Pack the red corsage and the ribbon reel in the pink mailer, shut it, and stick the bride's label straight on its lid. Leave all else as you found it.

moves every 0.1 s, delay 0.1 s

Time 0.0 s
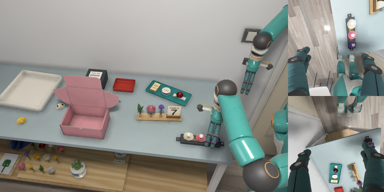C546 R625704474500600500465500406126t500425646i512574647m488574647e684626518 L571706400499600501535500594126t500575645i512426647m488426647e581659328

hold
B500501499
B499503497
B499506493
B498509490
B497512487
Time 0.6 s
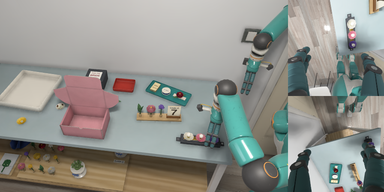C546 R626704473500600500464500407126t500425646i512574647m488574647e685626517 L571706400499600501536500593126t500575645i512426647m488426647e580659328

B497514483
B496517480
B496520477
B495523474
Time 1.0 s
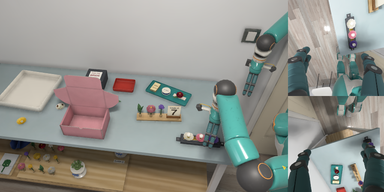C546 R628704470500600500459500409126t500425646i512574647m488574647e689626511 L570706400499600501541500591126t500575645i512426647m488426647e575659327

B495525471
B495527469
B494529467
B494531464
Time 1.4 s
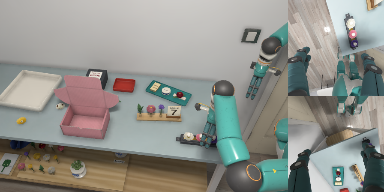C546 R632704464500600500452500412126t500425646i512574647m488574647e696626500 L568706399500600501548500588126t500575645i512426647m488426647e567659326

B493533462
B493535460
B493536458
B493537457
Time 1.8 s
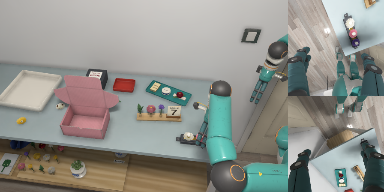C546 R637704456500600500442499418126t500425646i512574647m488574647e704626484 L565706399500600501558500581126t500575645i512426647m488426647e556659326

B493538456
B493539455
B492540454
B492541454
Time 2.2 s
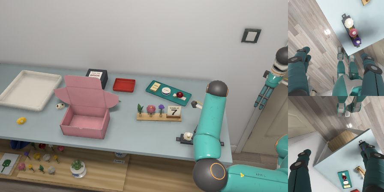C546 R640704446500600500432499427126t500425646i512574647m488574647e711626465 L562706399500600501568500573126t500575645i512426647m488426647e543659329

B492541454
B493540454
B493540454
B493540454
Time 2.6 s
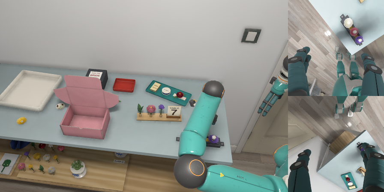C546 R643704435500600500422500437126t500425646i512574647m488574647e716626444 L559706399500600501578500563126t500575645i512426647m488426647e531659332

B492539455
B492538456
B493536458
B493535459
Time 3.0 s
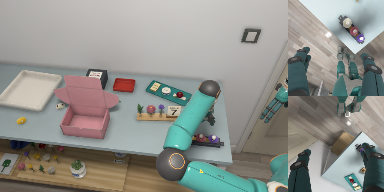C546 R644704424500600500415500448126t500425646i512574647m488574647e717626423 L556706400500600501586500552126t500575645i512426647m488426647e519659337

B493534461
B494533463
B494531465
B494528467
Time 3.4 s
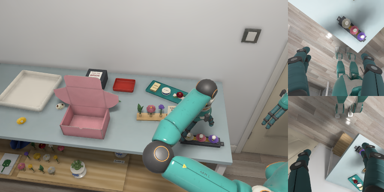C546 R644704415500600500409500459126t500425646i512574647m488574647e716626405 L553706401500600501591500541126t500575645i512426647m488426647e509659343

B495526470
B495524472
B496521475
B496519478
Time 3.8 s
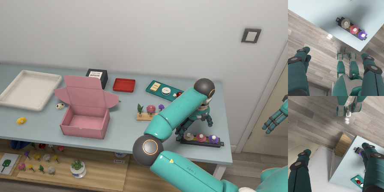C546 R643704407500600500405500467126t500425646i512574647m488574647e714626390 L551706402500600501595500533126t500575645i512426647m488426647e502659349

B496516482
B497513485
B498511488
B498508491
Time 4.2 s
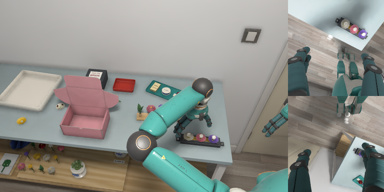C546 R641704403500600500404500473126t500425646i512574647m488574647e712626382 L550706403500600501596500527126t500575645i512426647m488426647e498659352

B499505494
hold
B500501500
B501503500
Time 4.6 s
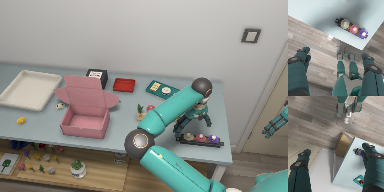C546 R641704401500600500403500475126t500425646i512574647m488574647e711626379 L549706403500600501597500525126t500575645i512426647m488426647e496659354

B502506500
B504509500
B505512500
B505515499
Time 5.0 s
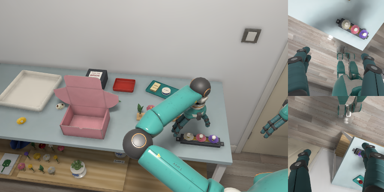C546 R639704401500600500403500475126t500425646i512574647m488574647e709626379 L547706403500600501597500525126t500575645i512426647m488426647e494659354

B506517499
B507519499
B507521499
B508523499
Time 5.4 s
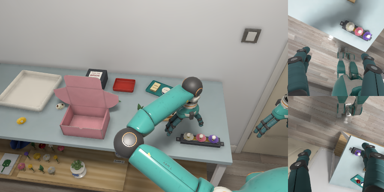C546 R632704402500600500403500475126t500425646i512574647m488574647e701626380 L540706404500600501597500525126t500575645i512426647m488426647e486659355

B509525500
B510528500
B511530499
B512531499
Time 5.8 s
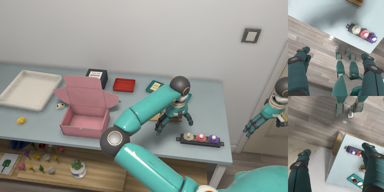C546 R620704403500600500403500475126t500425646i512574647m488574647e690626381 L529706405500600501597500525126t500575645i512426647m488426647e475659356

B512533499
B512534499
B513535499
B514537499
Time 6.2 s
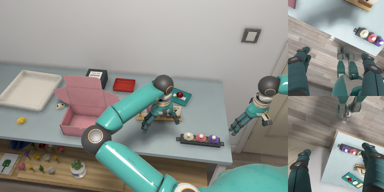C546 R606704404500600500403500475126t500425646i512574647m488574647e675626382 L514706407500600501597500525126t500575645i512426647m488426647e460659358

B514538498
B514539498
B514539499
B514540499
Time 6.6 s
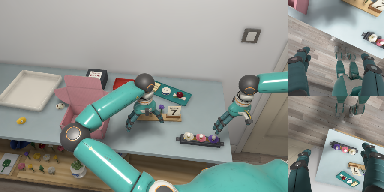C546 R589704406500600500403500476126t500425646i512574647m488574647e658626383 L497706409500600501597500524126t500575645i512426647m488426647e443659360

B515540499
B515540499
B515541499
B515541498
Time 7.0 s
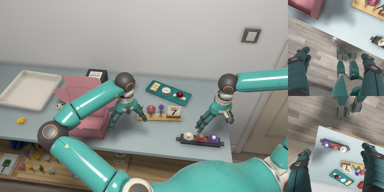C546 R571704408500600500403500476126t500425646i512574647m488574647e640626385 L479706411500600501597500524126t500575645i512426647m488426647e425659362

B514540498
B514539499
B514538499
B514538499
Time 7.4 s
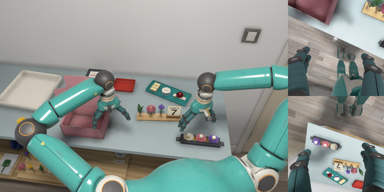C546 R552704410500600500403500476126t500425646i512574647m488574647e622626386 L461706413500600501597500523126t500575645i512426647m488426647e407659364

B513537499
B513536499
B513534499
B512533499
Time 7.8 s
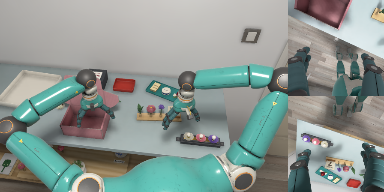C546 R536704411500600500403500477126t500425646i512574647m488574647e605626388 L444706415500600501597500523126t500575645i512426647m488426647e390659367

B511531499
B511529499
B510528499
B509526499
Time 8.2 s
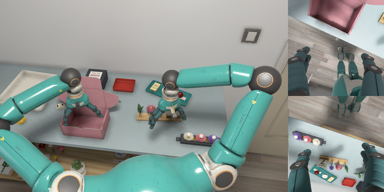C546 R522704413500600500403500477126t500425646i512574647m488574647e591626389 L430706417500600501597499523126t500575645i512426647m488426647e376659369

B509524499
B508521499
B507519499
B506517500
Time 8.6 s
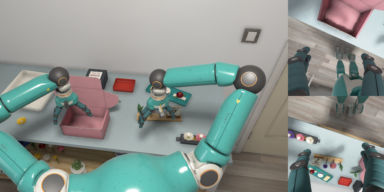C546 R511704414500600500403500477126t500425646i512574647m488574647e580626390 L419706419500600501597499523126t500575645i512426647m488426647e365659370

B505514500
B504512500
B503509500
B503507500
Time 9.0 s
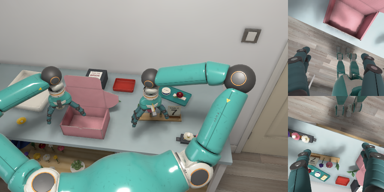C546 R504704415500600500403500477126t500425646i512574647m488574647e573626391 L413706419500600501597499522126t500575645i512426647m488426647e358659371

hold
hold
hold
hold
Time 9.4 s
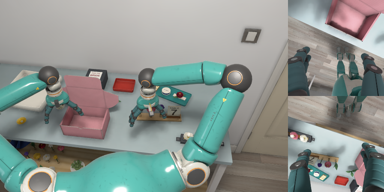C546 R502704415500600500403500477126t500425646i512574647m488574647e571626391 L411706420500600501597499522126t500575645i512426647m488426647e356659371

hold
hold
hold
hold
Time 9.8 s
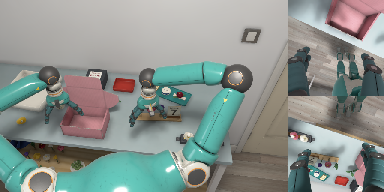C546 R502704415500600500403500477126t500425646i512574647m488574647e572626391 L411706420500600501597500522126t500575645i512426647m488426647e356659371

B501500500
B507498499
B515496498
B516496497
B509498498
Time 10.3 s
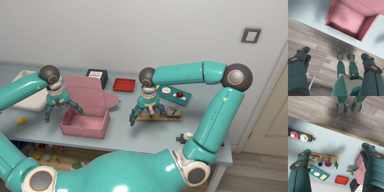C546 R503704417500600500403500478126t500425646i512574647m488574647e572626394 L411706422500600501598499522126t500575645i512426647m488426647e356659375

hold
hold
hold
hold
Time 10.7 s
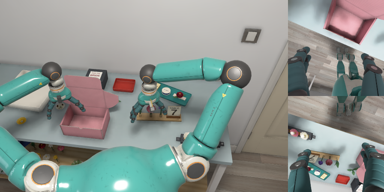C546 R503704420500600500402500478126t500425646i512574647m488574647e572626396 L411706425500600501598500522126t500575645i512426647m488426647e357659378

hold
hold
hold
hold
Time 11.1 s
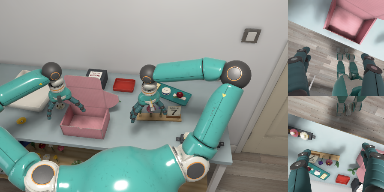C546 R503704420500600500402500478126t500425646i512574647m488574647e572626396 L412706425500600501598500522126t500575645i512426647m488426647e357659378

hold
hold
R500500501
R500499505502502501500
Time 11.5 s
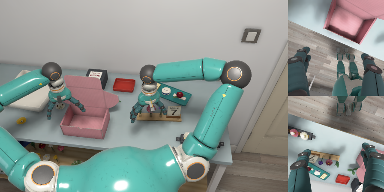C546 R503704420500600500402500478126t500425646i512574647m488574647e572626396 L412706425500600501598500522126t500575645i512426647m488426647e357659378

R501499510504504502500
R502499515505506503500
R503498519506507504500e506500495
R504497524508509506500e507500493
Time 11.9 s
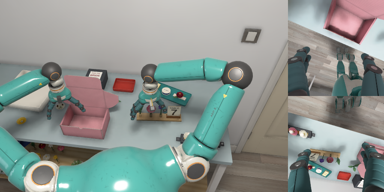C546 R503704424497600505401498483126t500425646i512574647m488574647e573627395 L412706425500600501598500522126t500575645i512426647m488426647e357659378

R505495529510511507500e509501493
R507494533511512508500e511502493
R509493537512513509500e512503493
R512491540513514510500e513504492
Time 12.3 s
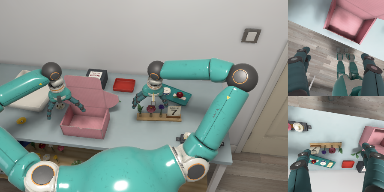C546 R505702437489598519401489498126t500425646i512574647m488574647e577627392 L412706425500600501598499522126t500575645i512426647m488426647e357659378

R514488542514515511500e514505491
R517486543514515512500e515506491
R520484544515515513500e516507490
R523483545516514515500e517508490
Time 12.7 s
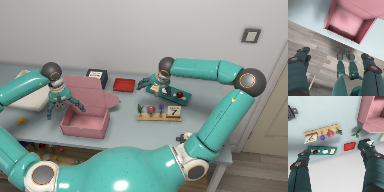C546 R511697456480589541405472515126t500425646i512574647m488574647e583629389 L412706425500600501598500522126t500575645i512426647m488426647e356660378

R525483543515513516500e518510491
R527482541515512516500e518511491
R529483539515511517500e518513492
R529483536515509517500e518515493
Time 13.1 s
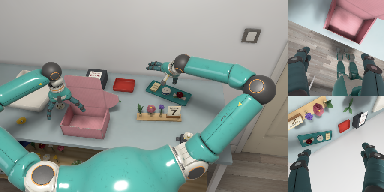C546 R522688475471571564419446524126t500425646i512574647m488574647e591634385 L412706425500600501598499522126t500575645i512426647m488426647e356659378

R529483533515506516500e518516494
R530484531516503515500e518519495
R529484528517500513500e518522497
R527486526518496509500e517525500
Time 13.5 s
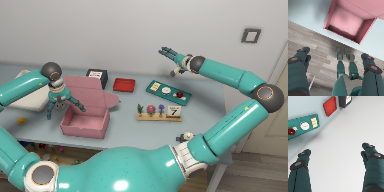C546 R535680490463547580437424516126t500425646i512574647m488574647e599641383 L412706425500600501598499522126t500575645i512426647m488426647e356659377

R524489523519493504500e516528504
R519496519519490500500
R512501515519487496500
R505509511518485493500e509531513
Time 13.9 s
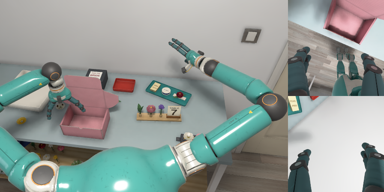C546 R546675500452521585444418488126t500425646i512574647m488574647e605652384 L412706425500600501598499522126t500575645i512426647m488426647e357659378

R499517508516484490500e507532516
R490523504513482488500e503528518
R485529500510480486500e499522519
R480533496508479486500
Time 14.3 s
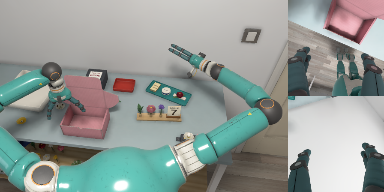C546 R546681503434510575440433457126t500425646i512574647m488574647e608664390 L412706425500600501598500522126t500575645i512426647m488426647e357659378

R478536494505479485500
R477537492503479484500e490513523
R477536491501480483500e488508524
R480535491499481481500e487505525
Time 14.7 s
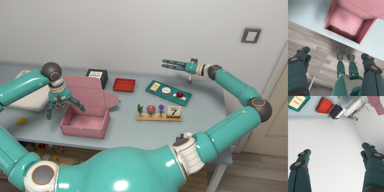C546 R536697500418521553445450433126t500425646i512574647m488574647e605672400 L412706425500600501598500522126t500575645i512426647m488426647e357660378

R485535492497482480500e485501523
R490533494496484479500e483500524
R494531495496486478500e483496521
R500528497496488477500e483493518
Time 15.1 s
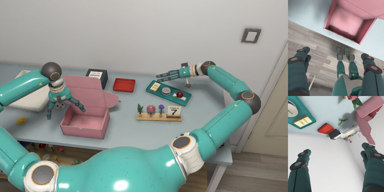C546 R529712496416546529452462421126t500425646i512574647m488574647e599673410 L412706425500600501598500522126t500575645i512426647m488426647e357659377

R506523499496490476500e482491518
R511519500496492476500e483490515
R514514502497494477500
R517510504498495478500
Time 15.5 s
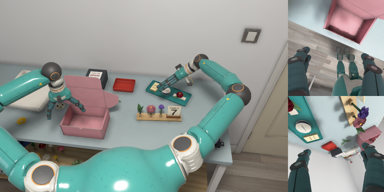C546 R532724495434574513453473416126t500425646i512574647m488574647e591670417 L412706425500600501598500522126t500575645i512426647m488426647e357659378

R519506505498497479500
R519501506499498480500e485487510
R518498506499499482500e486486507
R518495506500500484500
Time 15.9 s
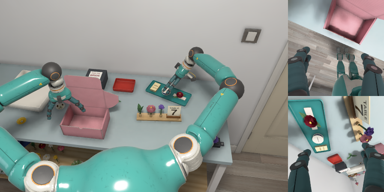C546 R540727497459591507451485414126t500425646i512574647m488574647e585666422 L412706425500600501598500522126t500575645i512426647m488426647e357659378

R516495505500500486500
R514494504500501488500
R511495504500501490500
R508495503500501493500
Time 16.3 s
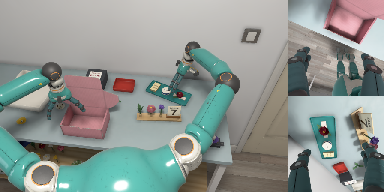C546 R547725499479597507449495414126t500425646i512574647m488574647e581662424 L412706425500600501598500522126t500575645i512426647m488426647e357659378

R505497501500500496500
R502499501
hold
hold
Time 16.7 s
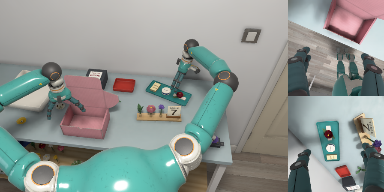C546 R550724500486599507448499414126t500425646i512574647m488574647e579661425 L412706425500600501598500522126t500575645i512426647m488426647e357659378

hold
R500499501t500506500i500494500m500494500 L496500502500498500500t500494500i500506500m500506500
R501499503t500512500i500488500m500488500 L492499505501494500500t500488500i500512500m500512500
R502499506500499500500i500489500m500489500 L485499509502489500500t500488500i500512500m500512500
R502499509501498500500t500510499i500490499m500490499 L479499514502484499500t500490500i500511500m500511500
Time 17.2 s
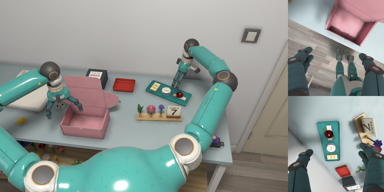C546 R550724500486599507449499414114t500433646i512565647m488565647e579661425 L409706427500600502596499528115t500567646i512435647m488435647e356660377

R503501512501497501500t500507500i500489500m500489500 L474498520503480499500t500493500i500511500m500511500
R504505514500496501500t500506500i500489500m500489500 L471498524503477499500t500495500i500511500m500511500
R504513512500495500500t500505500i500488500m500488500 L471498527502476499500t500495500i500511500m500511500
R502519509501495500500t500506500i500489500m500489500 L473498529502476499500t500494500i500511500m500511500
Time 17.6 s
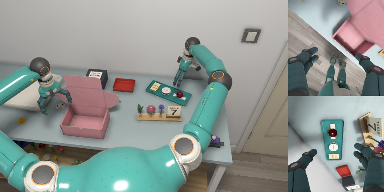C546 R552725506484599507453499412093t500442646i512553647m488553647e575664428 L398705436501600506583496556093t500558646i512448647m488448647e354660374

R502522505501495501500t500507500i500489500m500489500 L476498531501476499500t500493500i500511500m500511500
R501523503501495501500t500508500i500495500m500495500 L479498533500476499500t500492500i500511500m500511500
R501523501501496501500t500509500i500495500m500495500 L483499536499477499500t500491500i500512500m500512500
R500521501501497501500t500509500i500496500m500496500 L487500538499477500500t500491500i500512500m500512500
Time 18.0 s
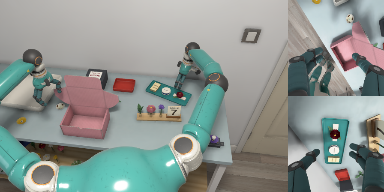C546 R552735508483598507460499408075t500450646i512542647m488542647e573669431 L387704449501600506558494581073t500550646i512460647m488460647e357661379

R500518500t500509500 L492502539498477500500t500491500i500512500m500512500
R499517500500499500500t500504499i500494499m500494499 L497502539498478500500t500491500i500512500m500512500
R500516500t500502500i500499500m500499500 L502503534498480501500t500489500i500511500m500511500
R500515500t500506499i500495499m500495499e498503501 L505504528498483501500t500488500i500506500m500506500
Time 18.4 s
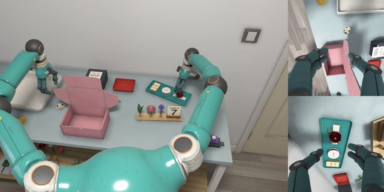C546 R552742508482598507462500407061t500459645i512537646m488537646e573673431 L384705466501600502528497596048t500539646i512474647m488474647e368662392

R500514499t500502500i500501500m500501500 L505503519498489501500t500487500i500504500m500504500
R500513499 L503502511499494501500t500487500
R500509500 L501501505500497500500t500493498i500507498m500507498
R500504500 L501501502t500496500i500501500m500501500
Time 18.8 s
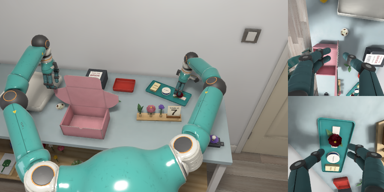C546 R552748508482598507462500408058t500462645i512537646m488537646e572675432 L386706473500600499513501599028t500524646i512479647m488479647e380663401

L501500501501499500500t500498500
R500501500
L500500500500500500500t500499500i500499500m500499500
hold
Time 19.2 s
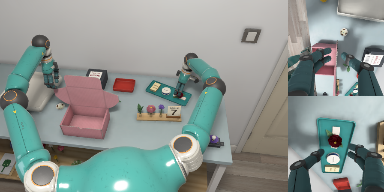C546 R552749508482598507462500408059t500461645i512537646m488537646e572676432 L386706474500600500512500599024t500521646i512480647m488480647e380663401

hold
hold
R503507500
R507515500
R506520499
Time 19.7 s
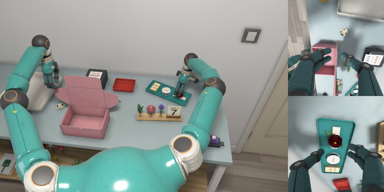C546 R553750508482598507462500408059t500461645i512537646m488537646e572676432 L386706474500600500512500599024t500521646i512480647m488480647e380663401

R502520499
R499513500
hold
hold
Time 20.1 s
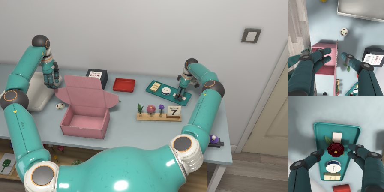C546 R554758508482598507462500408059t500461645i512537646m488537646e572680433 L386706474500600500512500599024t500521646i512480647m488480647e380663401

Rt500504500i500496500m500496500
Rt500512500i500488500m500488500
hold
Rt500512500i500488500m500488500
